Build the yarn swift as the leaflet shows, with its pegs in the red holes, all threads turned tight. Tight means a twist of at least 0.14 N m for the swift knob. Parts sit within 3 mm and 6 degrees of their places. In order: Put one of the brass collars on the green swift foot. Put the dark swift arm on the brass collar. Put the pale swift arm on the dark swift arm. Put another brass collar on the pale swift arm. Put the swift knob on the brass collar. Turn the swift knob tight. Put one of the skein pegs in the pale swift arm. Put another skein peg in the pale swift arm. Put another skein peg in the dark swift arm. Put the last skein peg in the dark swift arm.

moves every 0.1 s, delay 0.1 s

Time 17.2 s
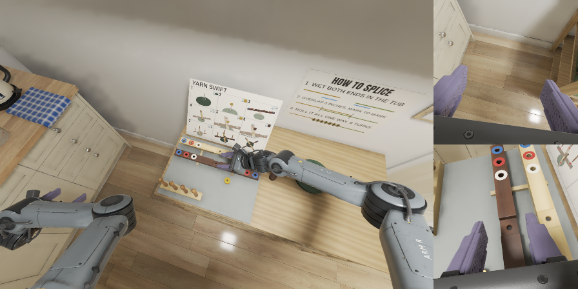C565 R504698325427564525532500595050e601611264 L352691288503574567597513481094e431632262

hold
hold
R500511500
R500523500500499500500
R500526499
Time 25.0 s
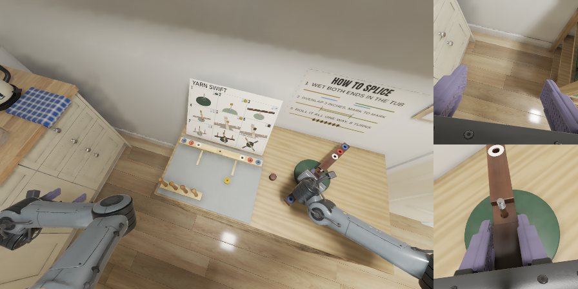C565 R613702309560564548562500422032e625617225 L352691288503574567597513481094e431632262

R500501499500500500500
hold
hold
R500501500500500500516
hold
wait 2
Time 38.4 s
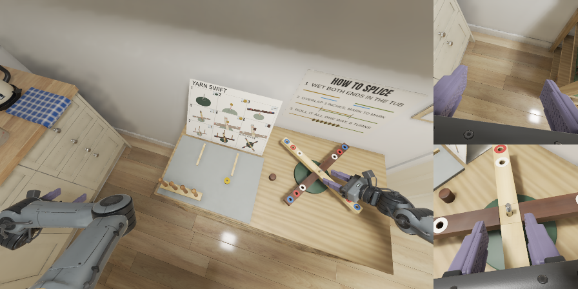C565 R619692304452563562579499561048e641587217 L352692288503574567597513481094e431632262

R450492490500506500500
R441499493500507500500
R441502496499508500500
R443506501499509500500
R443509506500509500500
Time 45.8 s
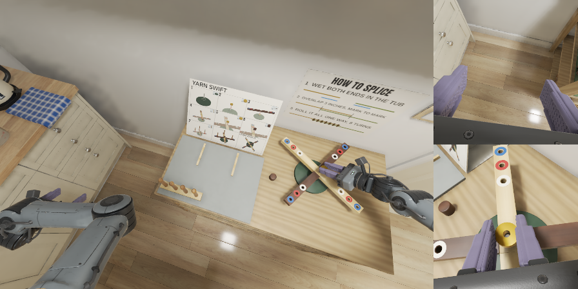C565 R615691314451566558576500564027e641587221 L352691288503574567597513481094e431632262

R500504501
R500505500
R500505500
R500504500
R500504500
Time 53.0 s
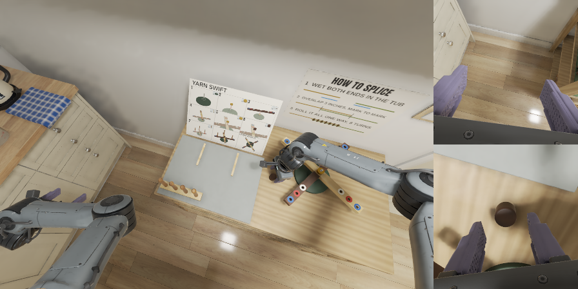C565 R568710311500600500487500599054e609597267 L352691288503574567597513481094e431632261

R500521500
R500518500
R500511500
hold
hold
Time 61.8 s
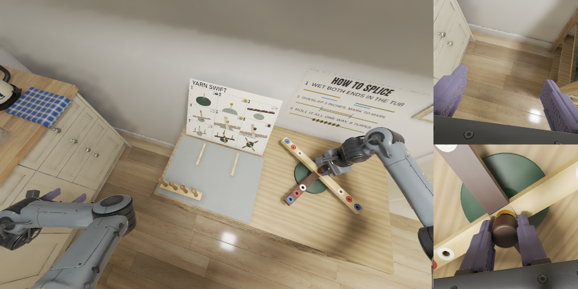C565 R617695312500600500474500596032e624607242 L352691288503574567597513481094e431632261

hold
R500500500500492500500
R500501500500471500500
R500501500500455500500
R500501500500449500500
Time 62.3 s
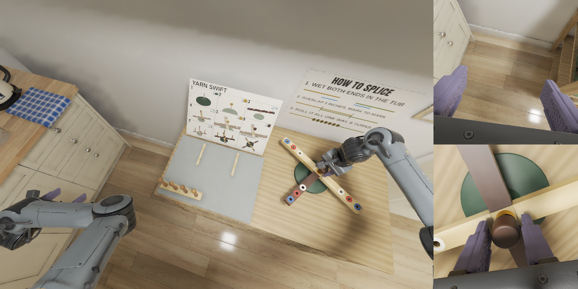C565 R617695312500600500447500585040e624606243 L352691288503574567597513481094e431632261

R499501500500448500500
R500500500500448500500
R500500500500448500500
R500499500500448500500
R500500500500448500500
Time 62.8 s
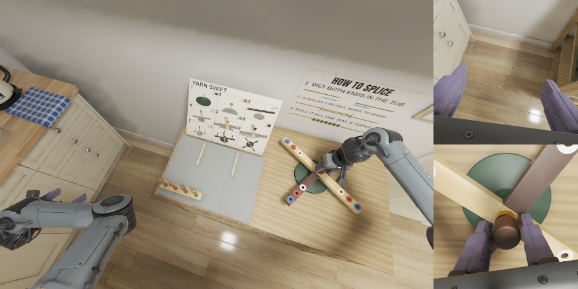C565 R617696312500600500400500501040e626603244 L352691288503574567597513481094e431632261

R500500500500448500500
R500500500500448500500
R500500500500448500500e502491505
R500500500500448500500
R500500500500448500500
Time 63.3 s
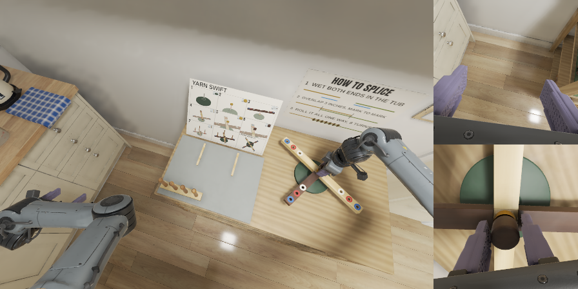C565 R617696312500600500445500416040e627599245 L352691288503574567597513481094e431632261

R500500500500448500500
R500500500500448500500
R500500500500448500500
R500500500500448500500
R500500500500448500500
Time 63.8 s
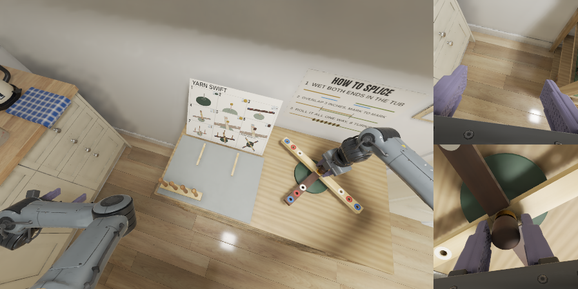C565 R617696312500600500541500409040e628596247 L352691288503574567597513481094e431632261

R500500500500448500500
R500500500500448500500
R500499500501448500500
R501500500500448500500e501490504
R501500500500448500500
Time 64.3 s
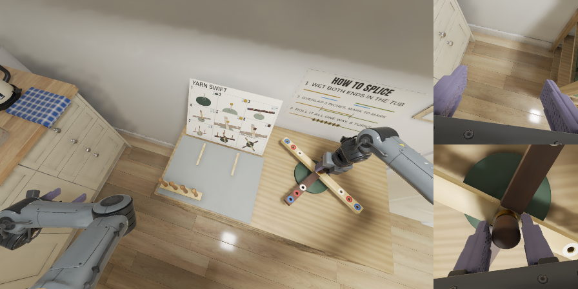C565 R617696312500600500599500485040e628592248 L352691288503574567597513481094e431632261

R499500501500448500500
R500500499500448500500
R500500500500448500500
R500500500500448500500
R500500500500448500500
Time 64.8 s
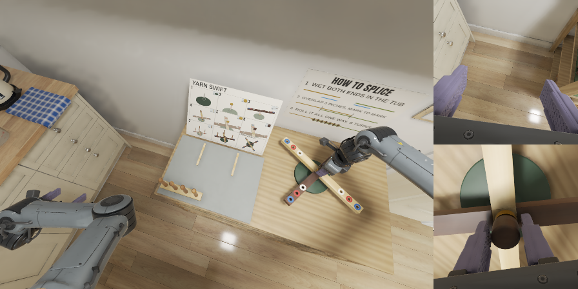C565 R617696312500600500566500575040e628588250 L352691288503574567597513481094e431632261

R500500500500448500500
R500500500500456500460
R500500500499477500500
hold
hold
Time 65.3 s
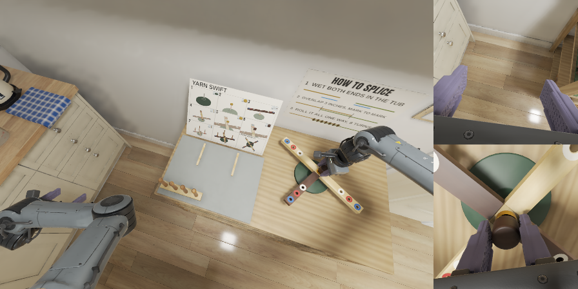C565 R617696312500600500501500600032e628585252 L352691288503574567597513481094e431632261

hold
hold
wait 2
R500500500500522500500
R500500500500544500500
R500500500500552500500
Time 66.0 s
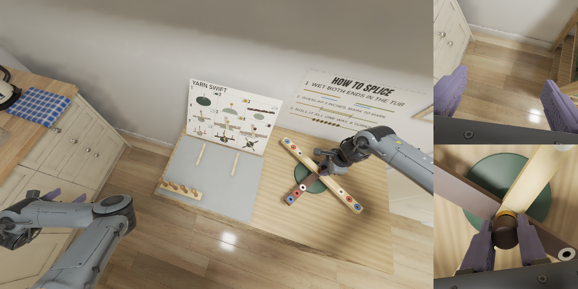C565 R617696312500600500525500597031e628586252 L352691288503574567597513481094e431632261

R500500500500552500500
R500500500500552500500
R500500500501552500500
R500500500500552500500e501502496
R500500500500552500500
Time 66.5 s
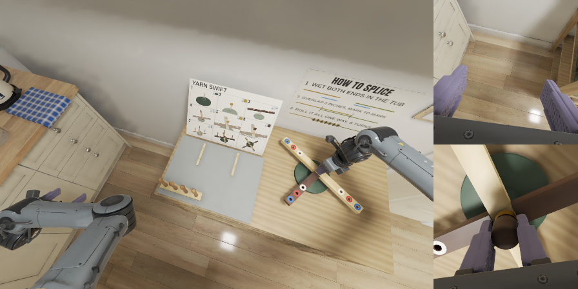C565 R617696312500600500595500532031e628590249 L352691288503574567597513481094e431632261

R500500500500552500500
R500500500500552500500
R500500500500552500500
R500500500500552500500
R500500500500552500500
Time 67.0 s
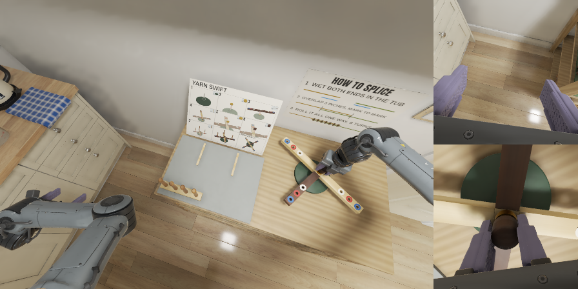C565 R617696312500600500578500437031e628593248 L352691288503574567597513481094e431632261

R500500500500552500500
R500500500500552500500
R500500500500552500500
R500500500500552500500
R500500500500552500500
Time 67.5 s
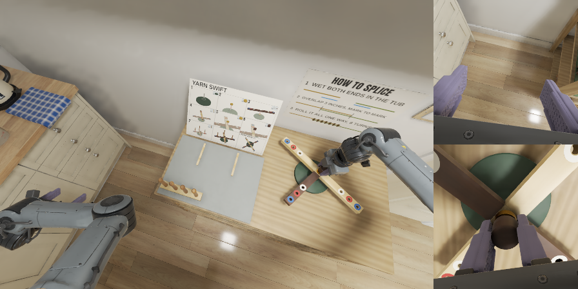C565 R617696312500600500490500401031e627597246 L352691288503574567597513481094e431632261

R500500500500552500500
R500500500500552500500
R500500500500552500500e498504499
R500500500500552500500
R500500500500553500500
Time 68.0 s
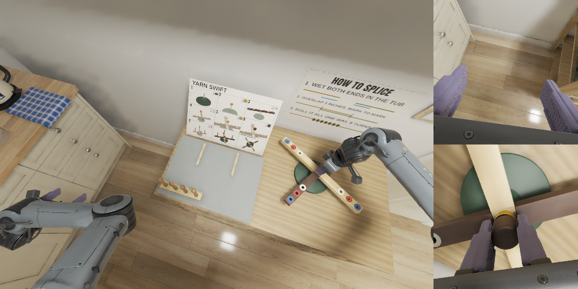C565 R617696312500600500411500455031e627601245 L352691288503574567597513481094e431632262

R500500500500553500500
R500500500500552500500
R500500500500552500500
R500500500500552500500
R500500500500552500500
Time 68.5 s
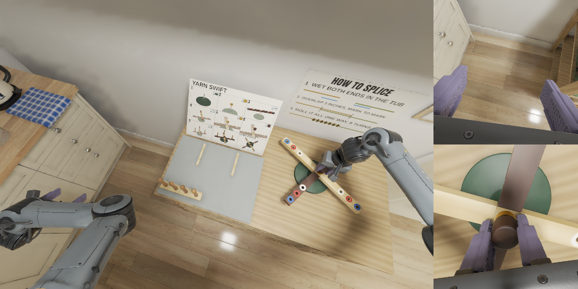C565 R617696312500600500414500551031e625605243 L352691288503574567597513481094e431632262

R500500500500552500500e498505499
R500500500500548500500
R500500500500530500500
hold
hold
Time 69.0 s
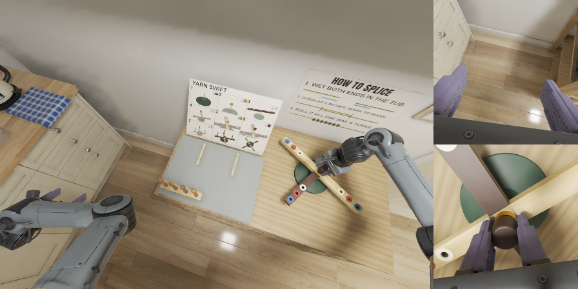C565 R617696312500600500473500596031e624608242 L352691288503574567597513481094e431632262

R500500500500500500500
R500500500500500500510
hold
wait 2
R500500500500497500500
R500500500500478500500
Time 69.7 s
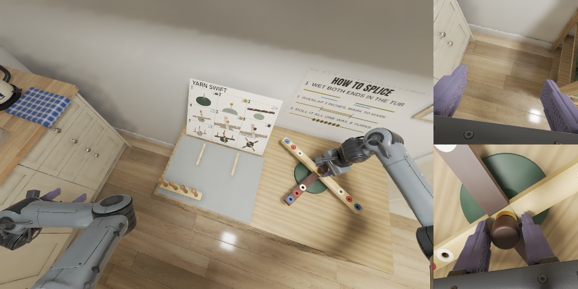C565 R617696312500600500473500596041e624608242 L352691288503574567597513481094e431632262

R500500500500458500500
R500500500500450500500
R500500500500448500500
R500500500500448500500
R500500500500448500500
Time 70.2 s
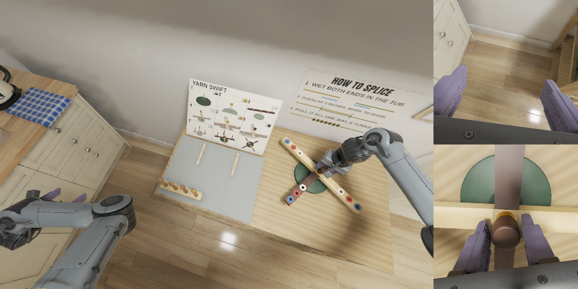C565 R617696312500600500416500554041e625605243 L352691288503574567597513481094e431632262

R500500500500448500500
R500499500500448500500
R500500500500448500500
R500500500500448500500e503490504
R500500500500448500500
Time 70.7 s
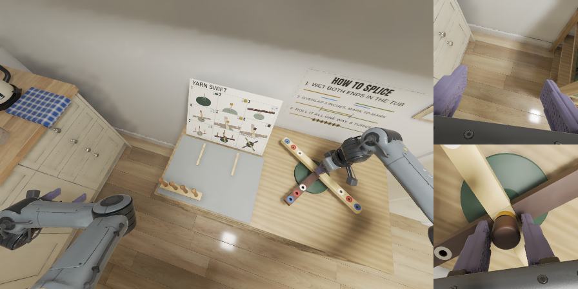C565 R617696312500600500409500458041e626602244 L352691288503574567597513481094e431632261

R500499500500448500500
R500500500500448500500
R500500500500448500500
R500500500500448500500
R500500500500448500500
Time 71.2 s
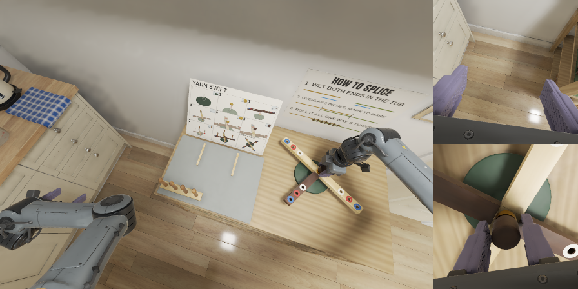C565 R617696312500600500486500401041e627597246 L352691288503574567597513481094e431632261

R500500500500448500500
R500500500500448500500
R500500500500448500500
R500500500500448500500
R500500500500448500500
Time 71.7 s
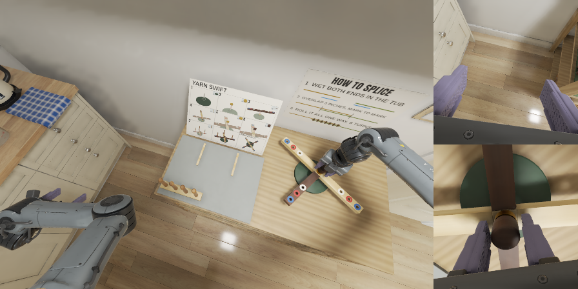C565 R617696312500600500576500435041e628594248 L352691288503574567597513481094e431632261

R500500500500449500500e501490504
R500500500500449500500
R501499500500448501500
R500500500500448501500
R500500500500448500500
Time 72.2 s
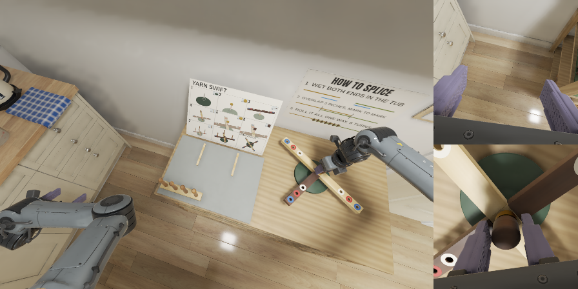C565 R617696312500600500596500529041e628590250 L352691288503574567597513481094e431632261

R499500501500448500500
R500500500500448500500
R501500500500448500500
R500500500500452500460
R500500500500470500500
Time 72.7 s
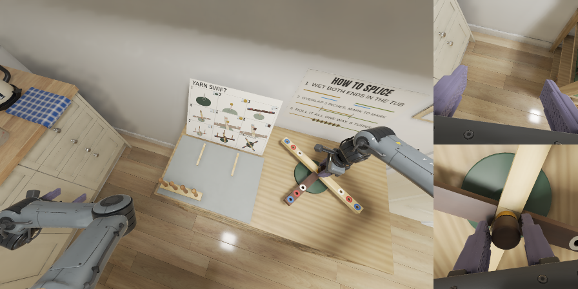C565 R617696312500600500528500596041e628586251 L352691288503574567597513481094e431632262

R500500500500490500500
hold
hold
hold
hold
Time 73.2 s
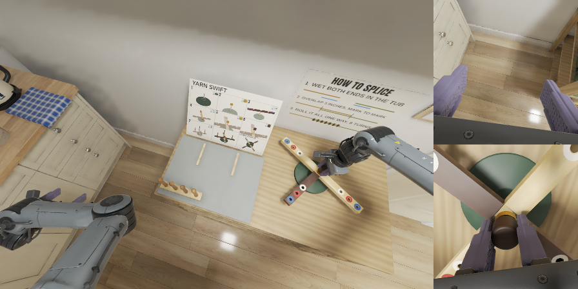C565 R617696312500600500501500600031e628585252 L352691288503574567597513481094e431632262

hold
R500500500500522500500
R500500500500544500500
R500500500500552500500
R500500500500552500500
R500500500500552500500
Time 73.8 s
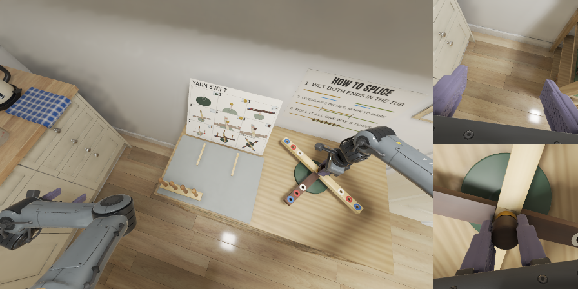C565 R617696312500600500552500585030e628588251 L352691288503574567597513481094e431632262

R500500500500552500500
R500500500500552500500
R500500500500552500500e500503498
R500500500500552500500
R500500500500552500500
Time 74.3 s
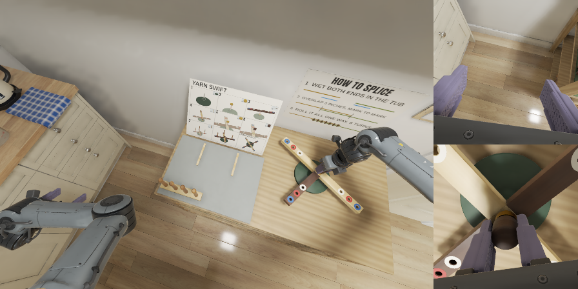C565 R617696312500600500600500502030e628591249 L352691288503574567597513481094e431632262

R500500500500552500500
R500500500500552500500
R500500500500553500500
R500500500500552500500
R500500500500552500500
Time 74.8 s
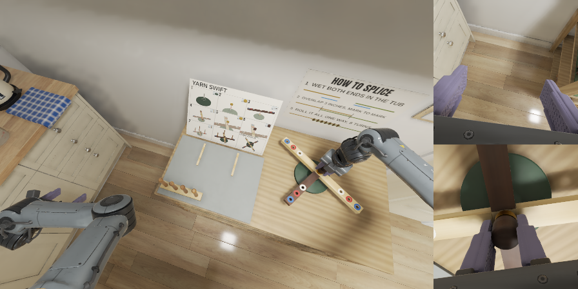C565 R617696312500600500556500417030e628595247 L352691288503574567597513481094e431632262

R500500500500552500500
R500500500500552500500
R500500500500552500500
R500500500500552500500
R500500500500552500500e499504499
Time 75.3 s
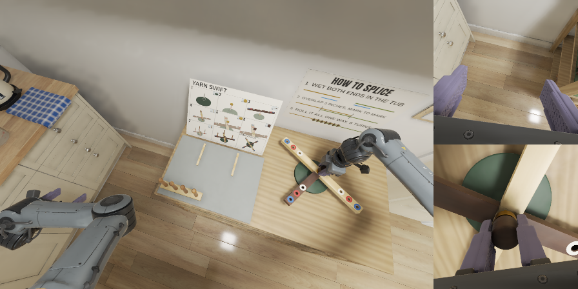C565 R617696312500600500461500408030e627599245 L352691288503574567597513481094e431632262

R500500500500552500500
R500500500500552500500
R500500500500552500500
R500500500500552500500
R500500500500553500500
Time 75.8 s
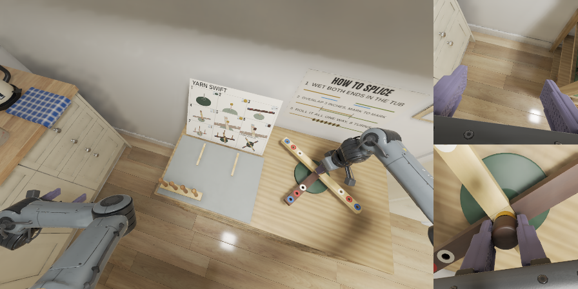C565 R617696312500600500401500483030e626602244 L352691288503574567597513481094e431632262

R500500500500552500500
R500500500500552500500
R500500500500552500500
R500500500500552500500
R500500500500548500500e499503498
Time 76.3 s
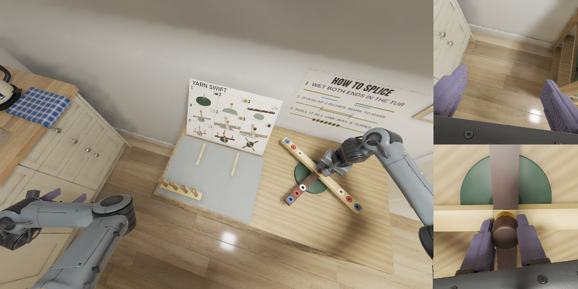C565 R617696312500600500433500574030e624607243 L352691288503574567597513481094e431632262

R500500500500530500500
hold
hold
R500500500500500500500
R500500500500500500510
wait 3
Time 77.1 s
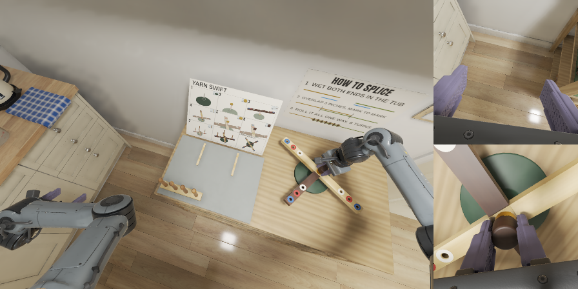C565 R617696312500600500473500596030e624607243 L352691288503574567597513481094e431632261

hold
hold
R500500500500497500500
R500500500500478500500
R500500500500458500500
